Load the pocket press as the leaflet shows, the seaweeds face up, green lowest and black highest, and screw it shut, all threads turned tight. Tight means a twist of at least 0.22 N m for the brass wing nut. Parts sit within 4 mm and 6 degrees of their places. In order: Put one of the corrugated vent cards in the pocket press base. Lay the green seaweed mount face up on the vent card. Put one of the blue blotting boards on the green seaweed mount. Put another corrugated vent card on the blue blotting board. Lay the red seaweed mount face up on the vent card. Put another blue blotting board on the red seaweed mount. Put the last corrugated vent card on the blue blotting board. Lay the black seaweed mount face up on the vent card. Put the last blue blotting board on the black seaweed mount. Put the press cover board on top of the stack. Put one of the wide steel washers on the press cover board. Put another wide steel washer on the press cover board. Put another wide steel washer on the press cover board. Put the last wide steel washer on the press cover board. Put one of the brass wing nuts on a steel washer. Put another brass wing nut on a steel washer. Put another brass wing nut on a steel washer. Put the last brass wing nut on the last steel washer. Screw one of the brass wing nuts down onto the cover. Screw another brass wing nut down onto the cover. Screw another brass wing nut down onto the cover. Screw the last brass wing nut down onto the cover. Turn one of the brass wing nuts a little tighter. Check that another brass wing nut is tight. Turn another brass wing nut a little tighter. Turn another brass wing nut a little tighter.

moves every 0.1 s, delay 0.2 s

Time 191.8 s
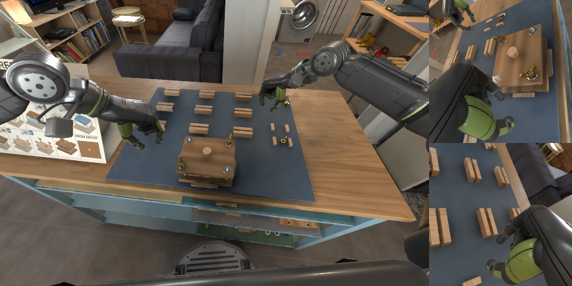C551 R550594372498600501433498574015t515525625i515568626m507544574r490541566l478539559e613556295 L458583320500600501409500459015t515474624i515432626m506457574r490460566l478461559e375548269 E496551

R537504537501505500500
R536505536501506500500
R534506533500506499500
R529508529500505499500
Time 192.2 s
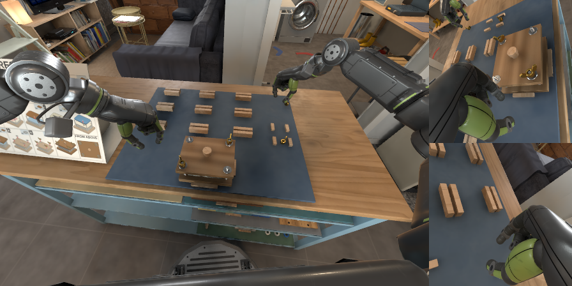C551 R565597388498600501439498579015t515525625i515568626m507544574r490541566l478539559e608556299 L458583320500600501409500459015t515474624i515432626m506457574r490460566l478461559e375548269 E496551

R518512518
R507515507
R502510501
R500502499501501500500
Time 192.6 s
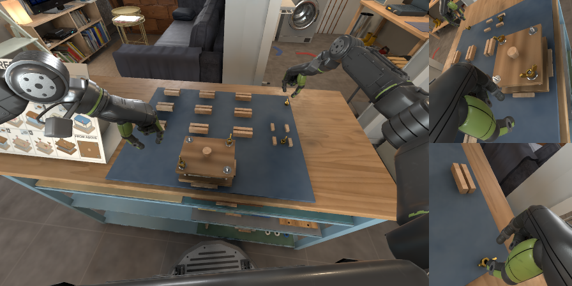C551 R577601400499600501444499583015t515525625i515568626m507544574r490541566l479539559e599557306 L458583320500600501409500459015t515474624i515432626m506457574r490460566l478461559e375548269 E496551

hold
hold
R503506500
R505513501
